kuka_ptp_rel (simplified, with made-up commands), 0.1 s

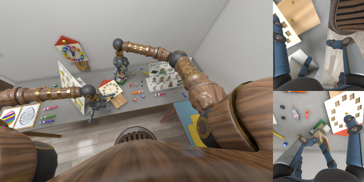R joints 19 71 -86 83 69 -87 13, 733 22 171, 4 5 -100, 64 77 6, 10, tips 0 -14 178, 115 0 177, 0 16 179, -116 0 177. L joints 59 83 -125 137 58 -73 131, 413 221 103, 0 0 -100, -68 -73 0, 80, tips 0 49 179, 143 0 160, 0 -50 179, -146 0 158. Torso joints 391. Base. Camera 102 -10 858, 48 -9 -87, -18 -98 0

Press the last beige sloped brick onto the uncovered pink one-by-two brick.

R: PTP_REL {A1 -0.03, A2 -0.13, A3 -0.05, A4 -0.12, A5 -0.12, A6 0.11, A7 -0.07}
R: GRIP(0.0)
L: GRIP(79.0)
